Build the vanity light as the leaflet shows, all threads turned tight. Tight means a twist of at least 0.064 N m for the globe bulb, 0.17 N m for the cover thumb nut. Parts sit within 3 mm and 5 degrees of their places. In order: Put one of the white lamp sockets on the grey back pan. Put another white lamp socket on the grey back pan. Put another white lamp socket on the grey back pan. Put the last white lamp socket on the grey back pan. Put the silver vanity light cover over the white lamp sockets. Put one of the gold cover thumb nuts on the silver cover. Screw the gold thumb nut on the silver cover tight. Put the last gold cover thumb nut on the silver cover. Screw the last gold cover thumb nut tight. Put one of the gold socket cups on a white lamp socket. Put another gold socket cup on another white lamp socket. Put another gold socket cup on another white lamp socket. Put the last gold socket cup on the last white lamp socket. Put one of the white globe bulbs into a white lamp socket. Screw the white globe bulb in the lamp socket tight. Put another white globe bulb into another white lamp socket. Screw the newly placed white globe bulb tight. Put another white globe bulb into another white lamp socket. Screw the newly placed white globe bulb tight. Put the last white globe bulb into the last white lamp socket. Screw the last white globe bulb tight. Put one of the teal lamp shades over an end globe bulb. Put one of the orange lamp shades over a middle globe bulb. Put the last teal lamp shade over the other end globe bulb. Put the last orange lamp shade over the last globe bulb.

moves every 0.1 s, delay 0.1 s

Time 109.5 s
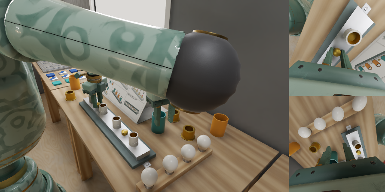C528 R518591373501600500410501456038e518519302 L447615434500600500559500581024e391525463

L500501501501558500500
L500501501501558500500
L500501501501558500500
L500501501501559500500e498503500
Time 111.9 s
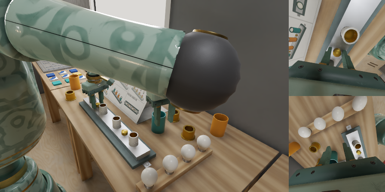C528 R518591373501600500410501456038e518519302 L447616435500600500444500417033e387533463

L500499500500446500500
L500499499500446500500
L500500500500446500500
L500500500500446500500
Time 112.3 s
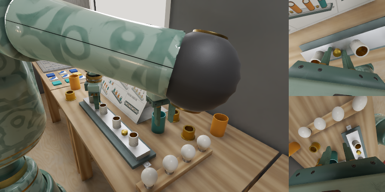C528 R518591373501600500410501456038e518519302 L447615435500600500521500402033e387531463

L500499500500445499500
L500499499500445499500
L499500499499446500500e503494500
L499500500499446500500
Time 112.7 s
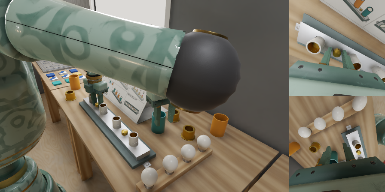C528 R518591373501600500410501456038e518519302 L447615434500600500586500449033e388530463

L500499500500445500500
L500499500500445500500
L499500500500446500500
L499500500500446500500
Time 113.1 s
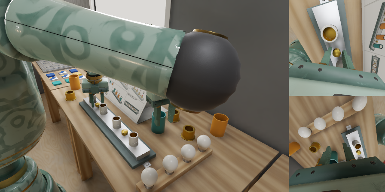C528 R518591373501600500410501456038e518519302 L447615435500600500596500528033e389527463

L500499499500446499500
L500499500500445499500e504493500
L500500500499446500500
L500500499499446500500
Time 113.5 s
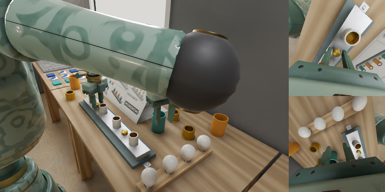C528 R518591373501600500410501456038e518519302 L447616435500600501545500589033e390525463

L499499500500445500500
L499499500500446500500
L500500499500446499500e504493498
L500500500500446499500
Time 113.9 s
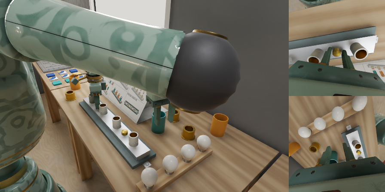C528 R518591373501600500410501456038e518519302 L447615435500600500465499594033e392523462

L500499500499446499500
L499500500499445500500
L499500500499446500500e506492498
L500499499500446500500
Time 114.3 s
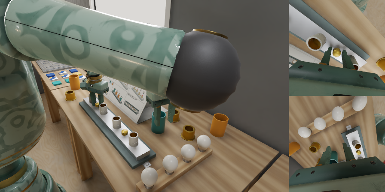C528 R517591373501600500410501456038e518519302 L447616435500600500407500538033e393521462

L500499499500446500500
L500499500500458499500
L500500500500480499500
L499500500500495500500
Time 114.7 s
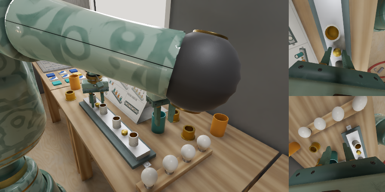C528 R518591373501600500410501456038e518519302 L447615435500600500404500471033e395517461

hold
L500499500500500500500
L500500499500500500467
hold
hold
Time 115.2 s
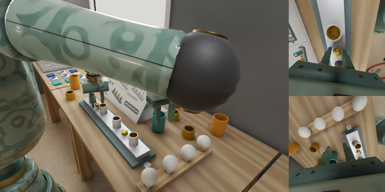C528 R518591373501600500410501456038e518519302 L447615435500600500405500470028e396517461

hold
L500500500500512500500
L500500500500534500500
L500500500500549500500
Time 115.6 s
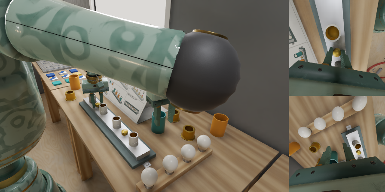C528 R518591373501600500410501456038e518519302 L447616435500600500403500477024e395517461

L500500500500554500500
L500500500500555500500
L500500500501554500500
L500500500501554500500
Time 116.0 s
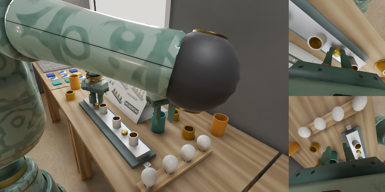C528 R518591373501600500410501456038e518519302 L447616435500600500414500552024e393521462

L499500500501554501500
L499500500501555501500e499503500
L499500501501555501500
L499500501501554500500
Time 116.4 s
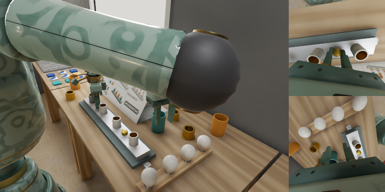C528 R518591373501600500410501456038e518519302 L447616434500600500480500598024e392523463

L499500501501554500500
L499500501501554501500
L499500501501555501500
L500500501501554500500
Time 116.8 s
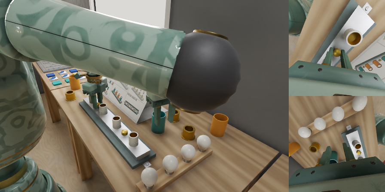C528 R518591373501600500410501456038e518519302 L447616434500600500558500581024e390526463

L500500501501554500500
L500500501501555500500e499502500
L500500501501555500500
L500500501501555500500
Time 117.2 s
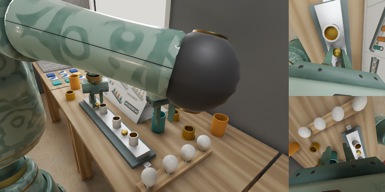C528 R518591373501600500410501456038e518519302 L447616434500600500599500513024e389528463

L500500501501554500500
L500500501501554500500
L500500501500554500500
L500500501500555500500
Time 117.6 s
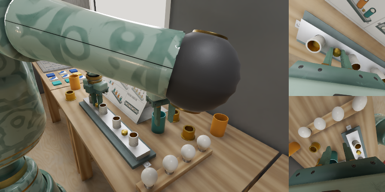C528 R518591373501600500410501456038e518519302 L447616434500600500577500436024e388530463

L500500501501554500500e499500500
L500500501501554500500
L500500501501555500500
L500500501501555500500
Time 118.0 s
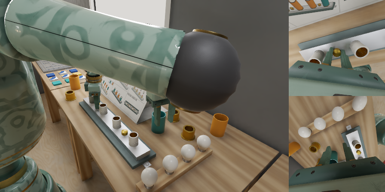C528 R518591373501600500410501456038e518519302 L447616434500600500505500400024e387531463

L500500501501554500500
L500500501501542500500
L500500501501520500500
hold
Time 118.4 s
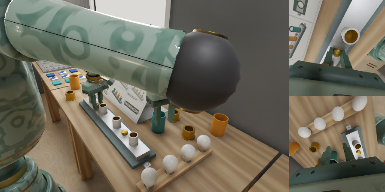C528 R518591373501600500410501456038e518519302 L447616434500600500435500424024e386533463

hold
L500500501500500500510
L500500501500500500509
hold
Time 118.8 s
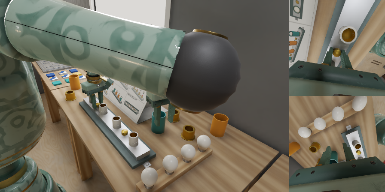C528 R518591373501600500410501456038e518519302 L447616435500600500432500427034e386533463

hold
L500499499501496500500
L500499499500477500500
L499500500500457499500
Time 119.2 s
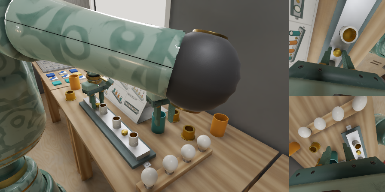C528 R518591373501600500410501456038e518519302 L447616435500600500434500425033e387533463

L499500500500447499500e502495501
L500500500500445500500
L500499499499445500500
L500499499499446500500
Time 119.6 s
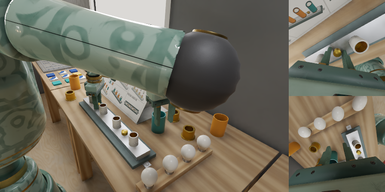C528 R517591373501600500410501456038e518519302 L447616435500600500500500400033e387531463

L499500500500446500500
L500500500500445499500
L500499499500445499500e503494500
L500499500500446500500
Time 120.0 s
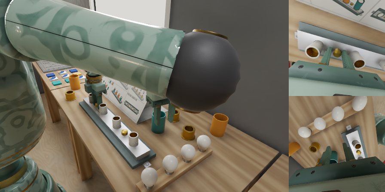C528 R518591373501600500410501456038e518519302 L447616435500600500573500432033e388530463

L500500500500446500500
L500500500500446500500
L499499500499446500500
L499499500499445500500
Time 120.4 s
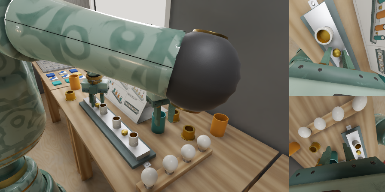C528 R518591373501600500410501456038e518519302 L447616435500600501600500507033e389528463

L499500500500445500500e504493500
L500500499500446500500
L500499500500446499500
L500499500500446499500
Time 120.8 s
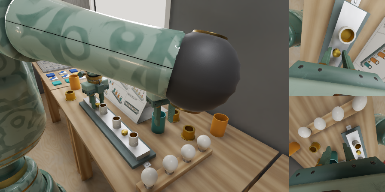C528 R518591373501600500410501456038e518519302 L447616435500600500562500578033e390526463

L499500500500446500500
L500500499499446500500
L500499499499445499500e504492499
L499499500500445500500
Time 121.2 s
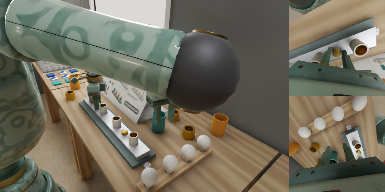C528 R518591373501600500410501456038e518519302 L447616435500600500485500599033e391524462

L499500500500446500500
L500500500500446499500
L500500500499445499500
L500499499499446500500
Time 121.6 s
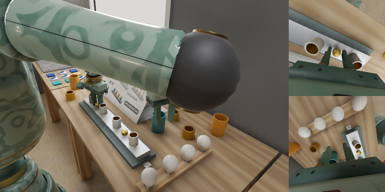C528 R518591373501600500410501456038e518519302 L447616435500600501417500556033e393521462

L500499499500446500500
L500499500500450500500e505491498
L499500500500469499500
L499500500500489499500
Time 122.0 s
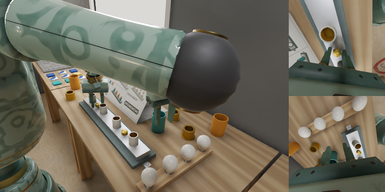C528 R518591373501600500410501456038e518519302 L447616435500600500402500479033e395518461

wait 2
L500499499500501500467
hold
L500500500
hold
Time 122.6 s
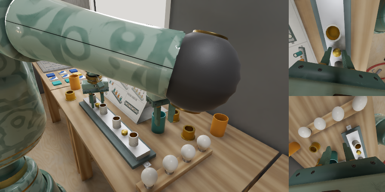C528 R518591373501600500410501456038e518519302 L447616435500600500405500470033e395518461

hold
hold
L500499500500503500500
L500499500500522500500
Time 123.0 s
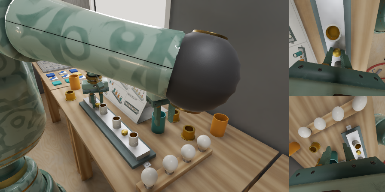C528 R518591373501600500410501456038e518519302 L447616435500600500404500470024e395518461

L500499500500543501500
L500499500500553501500
L500499500500554500500
L500499500501554500500
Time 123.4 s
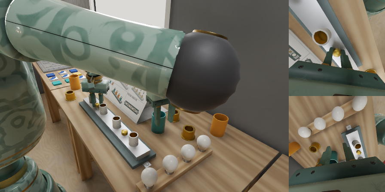C528 R518591373501600500410501456038e518519302 L447616435500600500403500524024e394520462

L499499500501555500500
L499499500501555500500e498503500
L499499500501554501500
L499499500501554501500
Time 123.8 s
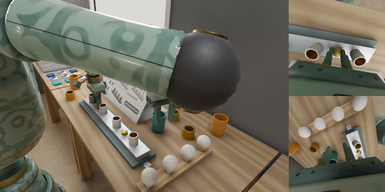C528 R518591373501600500410501456038e518519302 L447616435500600500452500588024e392523462

L499500500500554501500
L499500501501554501500
L499500501501554500500
L499500501501555500500
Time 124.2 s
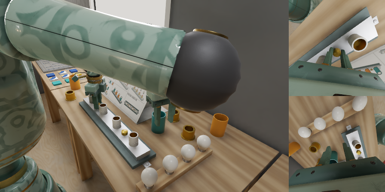C528 R518591373501600500410501456038e518519302 L447616434500600500530500595024e391525462

L499500501501554500500
L499500501501554500500e499502501
L499500501501555500500
L499500501501555500500
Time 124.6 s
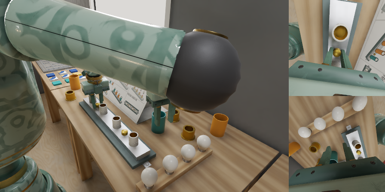C528 R518591373501600500410501456038e518519302 L447616434500600500591500542024e389527463

L500500501501554500500
L500500501501554500500
L500500501501554500500
L500500501501554500500
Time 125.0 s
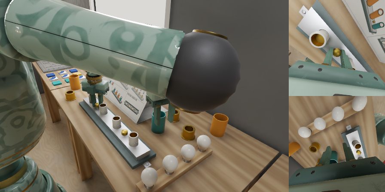C528 R518591373501600500410501456038e518519302 L447616434500600500593500462024e388529463

L500500501501554500500
L500500501501554500500e500501499
L500500501501555501500
L500500501501555501500
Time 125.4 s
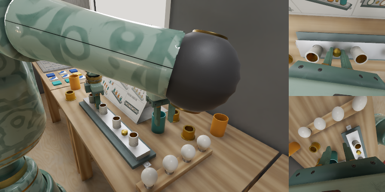C528 R517591373501600500410501456038e518519302 L447616434500600500536500407024e387531463

L500500501501554500500
L500500501501554500500
L500500501501550500500
L500500501500532500500
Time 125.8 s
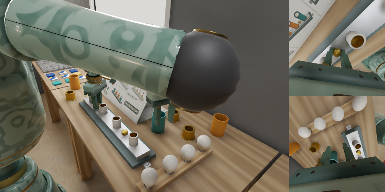C528 R518591373501600500410501456038e518519302 L447616434500600500456500410024e387532462

L500500501500512500500
hold
hold
L500500500500499500510
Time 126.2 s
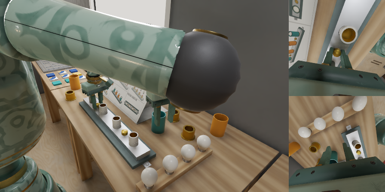C528 R518591373501600500410501456038e518519302 L447616434500600500432500427024e386533462

L500500500500499500509
hold
hold
L500499500500496500500
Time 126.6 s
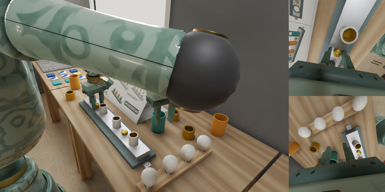C528 R518591373501600500410501456038e518519302 L447616435500600500432500426033e386533462

L500499500500477500500
L500500500500457499500
L499500500500448499500e503494501
L499499500500446500500
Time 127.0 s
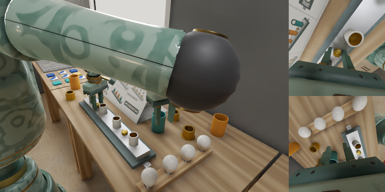C528 R518591373501600500410501456038e518519302 L447616435500600500460500408033e387533462

L500499499500445500500
L500500499500445500500
L500500500499446499500
L500499500499446499500
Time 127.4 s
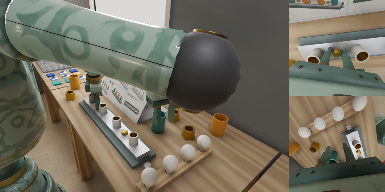C528 R518591373501600500410501456038e518519302 L447616435500600501540501408033e388531463

L499499500500446500500
L500500499500446500500e504494499
L500500499500445500500
L500499500500445500500
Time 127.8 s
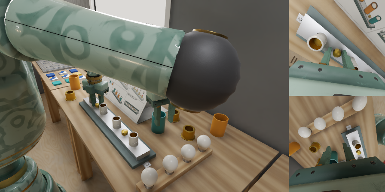C528 R518591373501600500410501456038e518519302 L447616435500600500594500467033e389529463

L499499500500446500500
L499500500499446499500
L500500500499446499500
L500500500500446500500e505494499
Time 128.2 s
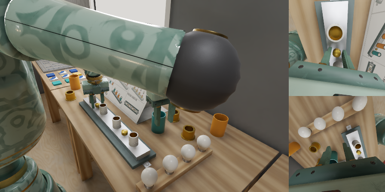C528 R518591373501600500410501456038e518519302 L447616435500600500588500547033e389528463

L499499500500445500500
L500499500500445500500
L500499499499446500500
L499500499499446500500
